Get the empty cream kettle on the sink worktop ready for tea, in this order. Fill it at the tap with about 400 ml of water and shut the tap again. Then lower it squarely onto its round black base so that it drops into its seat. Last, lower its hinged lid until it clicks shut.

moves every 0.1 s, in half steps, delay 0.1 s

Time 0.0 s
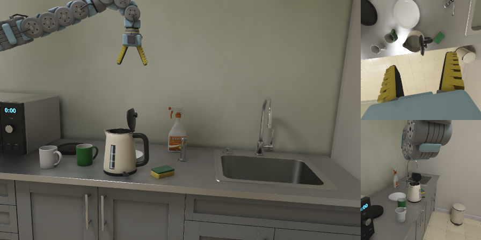C511 R444505598501600501600499502092e389449586

hold
R500492500
R500480500e500480500
R500464500e500464500
R501456502e500456500
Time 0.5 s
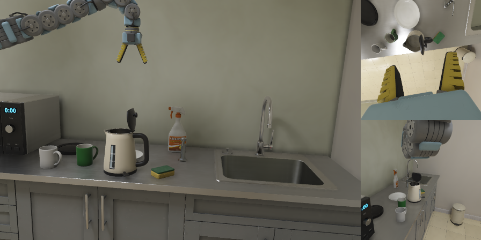C511 R444502598501600501600499502092e389447586

R500458500e500458500
R500468500e499468503
R500484500e501484502
hold
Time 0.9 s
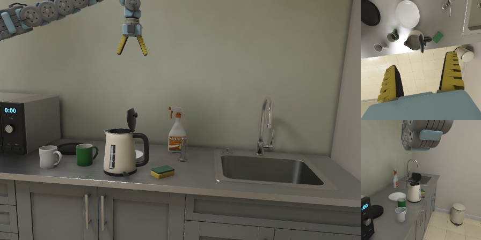C511 R444494598501600501600499502092e389438586

hold
hold
hold
R510498500503500498500
R524500500510502493495
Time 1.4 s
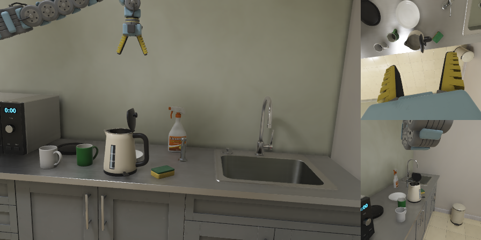C511 R444494598501600501600499502092e389437586

R545508498518502488500e511518470
R562520498525498480489e522552461
R565530492533494477500e513578452
R556536486538488474492
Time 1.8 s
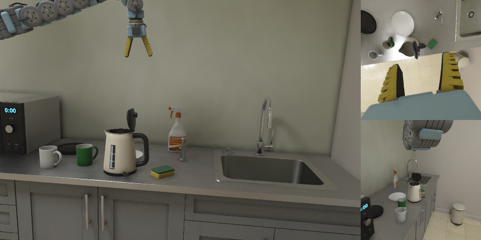C511 R451495598507599510600492501084e392441580

R535540476533486475500
R509532467526486477500
R493534461521486481500
R492528464519488482494
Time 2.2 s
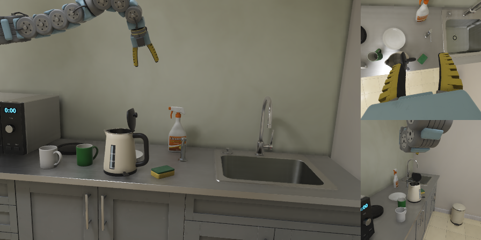C511 R461504593523590538596473507074e390457569

R492518474511492488500
R491512484503496493500
R493508490502498496500
R495508489502498496500
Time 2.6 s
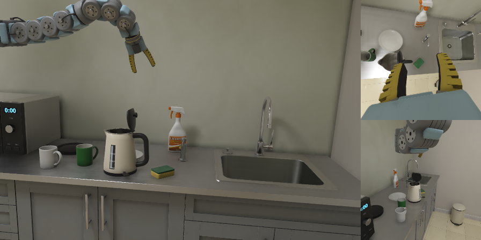C511 R459508587528584547592463510068e385464563

R494506487501498497500e494518487
R495504486501498497500e494526477
R500502483501500494500e500542468
R494508487502498496500e500556454
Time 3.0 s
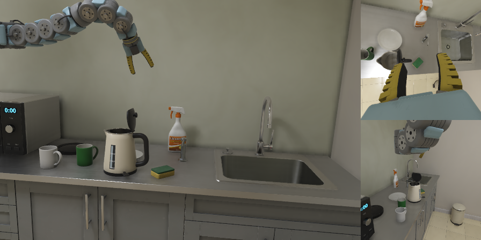C511 R457509585530582548591461511068e383468559

R489512491502494499500e501552448
R487514492502494499500e499538460
R492510491502496496500e496528469
R493508490e496526466
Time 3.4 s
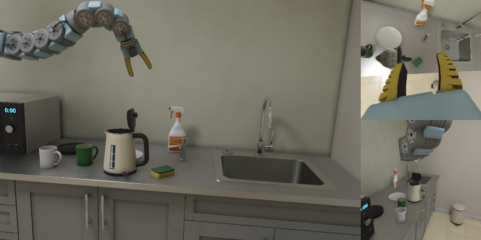C511 R456511582531581549590458513068e383479550

R494508487503498498500e498524465
R494506487502496496495e495522465
R485518479501494494500e489534449
R476526468499494491500e481548426
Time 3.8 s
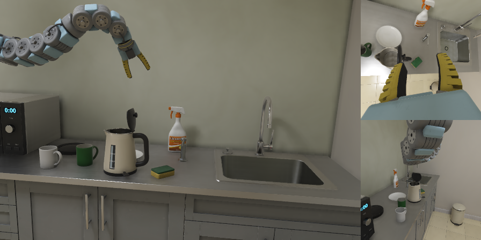C511 R454513580532580551589456514068e381484543

R469530463498492489500e476550417
R468532461496490491495e473544422
R458542454493488490500e465542417
R448552446488486486496e449544409
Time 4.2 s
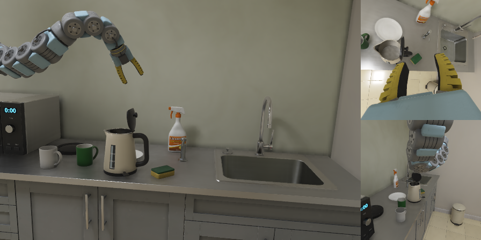C511 R448519572535579550584450521060e376494526

R437564441482484488500e441544412
R431572443478482489496e442538423
R433572449474480491500e447542437
R432570454474480494500
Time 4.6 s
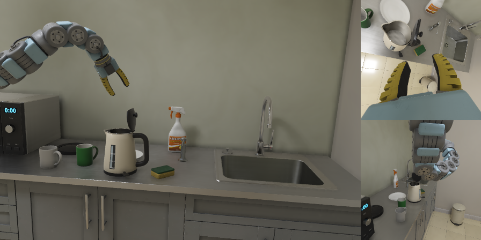C511 R435533560538582543575446537053e364503508

R433566459472478495496
R429570461469476497500
R423574463466474499496
R420574468465472502500e465560495
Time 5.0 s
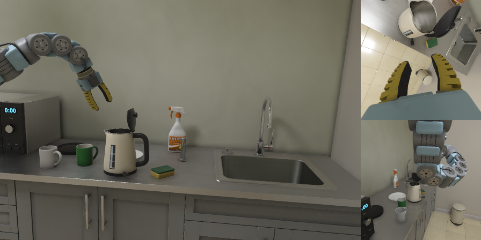C511 R421546552536587532566451557050e352509499

R418572469465470505497e467566501
R416568473466468507500e461542503
R421566477467468508497e461532507
R430556483472470509500
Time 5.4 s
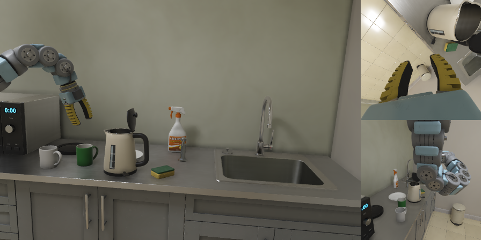C511 R400565545529595514549473583045e342520498

R446540489478476508500
R467524494486484505500
R481516496492492503500
R492506498497496502500
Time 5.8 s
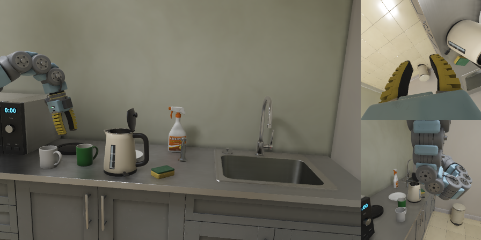C511 R388574542524597503535489593043e336523499

hold
hold
hold
B502500502
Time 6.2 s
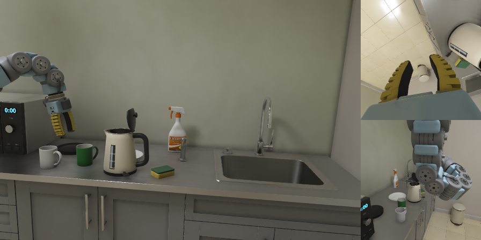C511 R386575542522597502532491594043e336523499

B512500511
B526500525
B540499539
B550497549
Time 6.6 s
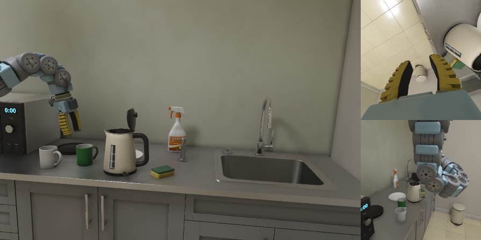C511 R394575549522597503527491596043e343523501

B556496553
B556494553
B551491549
B541491541
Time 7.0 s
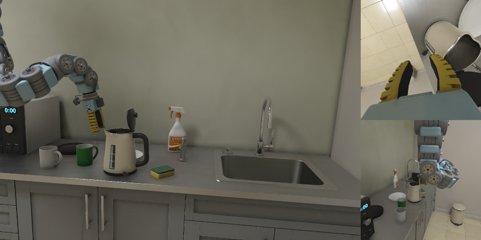C511 R415575567522597506512491599043e371523513

B527494529
B513497514
R497502499
hold
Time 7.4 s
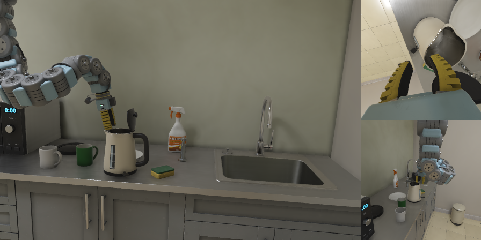C511 R424575576521597508504491600043e387523520

hold
hold
hold
R506510500
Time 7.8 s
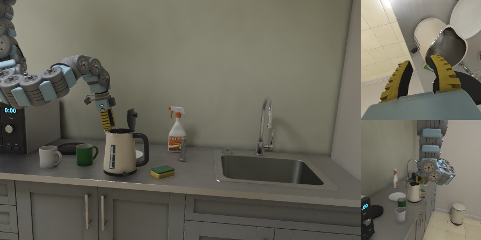C511 R423575576521597508504491600043e387524520

R511524503500502500500e497522509
R518540504e492538515
R523552507500502500500
R523554505499502498500e496534518
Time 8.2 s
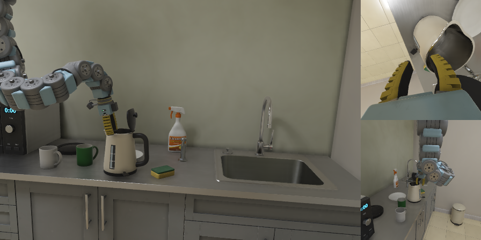C511 R426582576520598508506491599043e386528522

R518554503e489544516
R511556503e485540513
R511552503
R511540503
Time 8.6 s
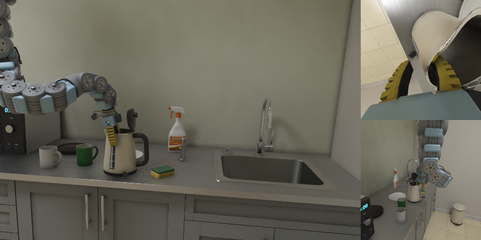C511 R429594577520598507507492599043e384537526

R507528502
R503516501
hold
hold
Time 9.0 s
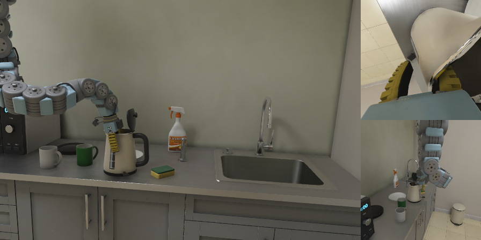C511 R431601577521598507506492599043e384540527

R502500499500500500460
R500500500500500500460
R500498500500500500460
R500500500
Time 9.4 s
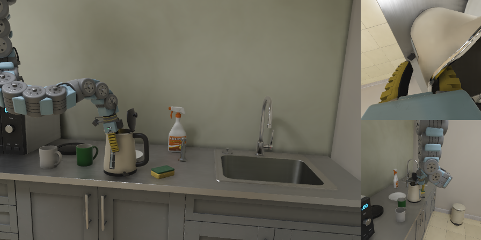C511 R431600577521597507506492599043e384540527

hold
R500500500500500500467
hold
hold
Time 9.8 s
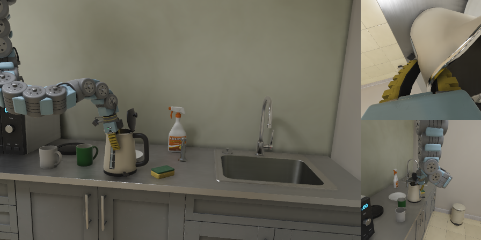C511 R431600577521598507506492599002e384540527

hold
hold
R500494500502500499500
R500484500
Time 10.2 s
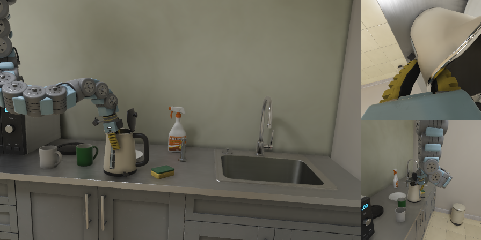C511 R431600577521598507506492599001e384540527

R503466501504500499500
R504452501506498498500
R507444502509492497500
R511438501509484497500
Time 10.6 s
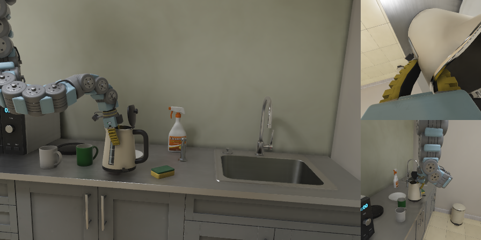C511 R431595577520598508506490599001e385538526

R516448497508476497500e515472476
R519466494506472498500e513476477
R518476492504472499500e511484482
R518474496503472497500e510486486
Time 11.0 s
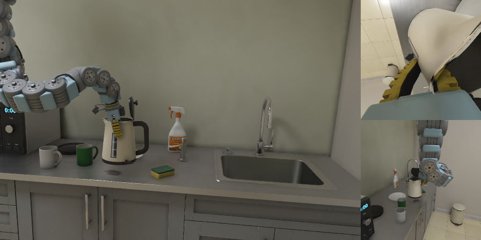C511 R434585576517597516486486598001e388533522

R516478497503476497500e508488487
R511484496504482499500e507492489
R508488497504488499500e503496491
R506490498506492498500e501500491
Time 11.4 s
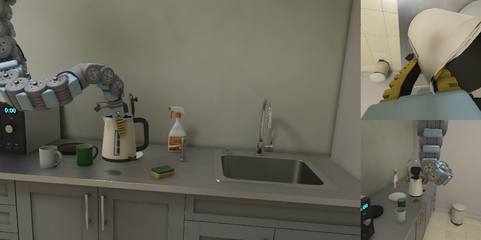C511 R437581575515597519470486594001e391530520

Re497502491
R502494499506500500500
hold
hold
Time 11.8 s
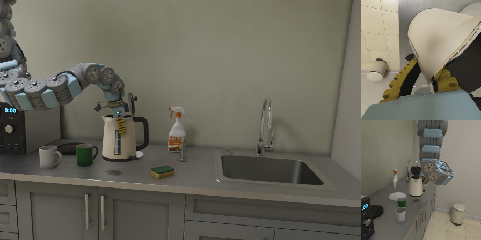C511 R437581574515597520468485593001e391530519

hold
B502499500
B506498501
B511497501
B516495502
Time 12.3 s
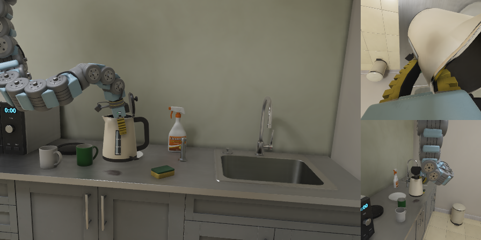C511 R438581574515597520468485593001e392530519

B521493503
B526492504
B530491504
B534490504
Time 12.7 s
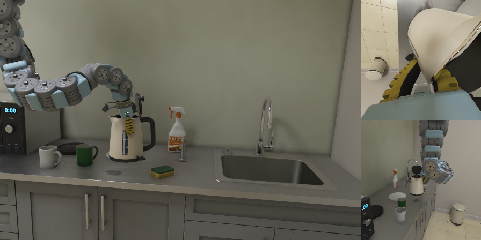C511 R446581574515597521467485593001e401530519

B538488505
B541486505
B545485506
B549485507
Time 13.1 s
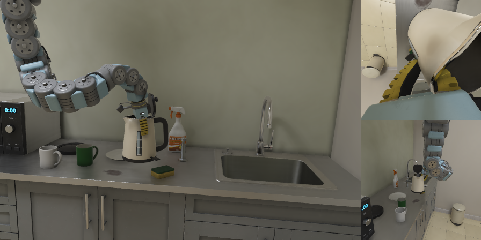C511 R464581575515597521465485593001e419530519

B552483507
R501494502506500500500 B555481507
B558480507
B560479508
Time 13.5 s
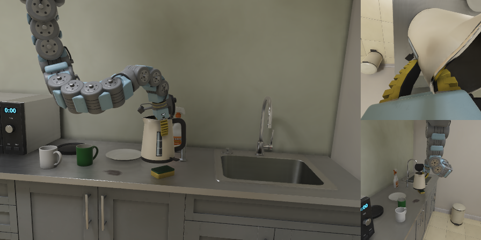C511 R487581576514597522463485592001e443530518

B561478508
B563476509
B565476509
B567475509
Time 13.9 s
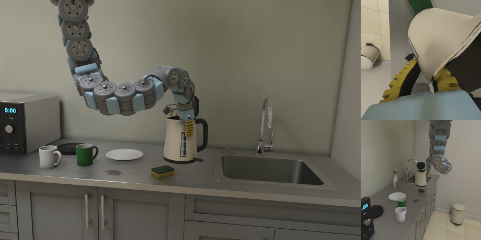C511 R515581576513597522461484591001e472530518

R502494501 B567473509
B568473509
B568473509
B567472509
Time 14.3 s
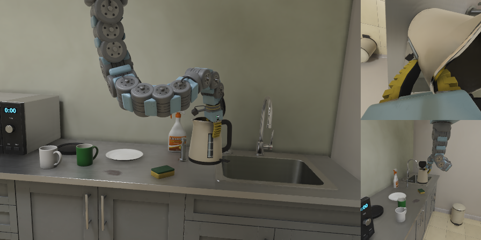C511 R546581577513597523459484590001e505530517

B567472509
B567471509
B565471509
B564472509
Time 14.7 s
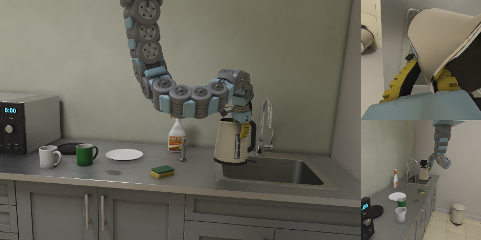C511 R577581578512597523456484588001e537530517

B562472508
B560472508
B558472508
B556473508
